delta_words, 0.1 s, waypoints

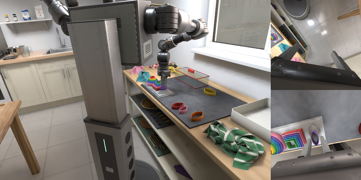R 174 495 1181, 0 100 0, 34 0 -94, 30. L -456 90 1395, 0 100 0, -92 0 39, 110. Base. Camera 589, -3 40 91, 100 8 0

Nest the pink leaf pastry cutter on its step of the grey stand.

R right 7 up 32 near 26 tipaway 0 open 11 L near 1 B501500501
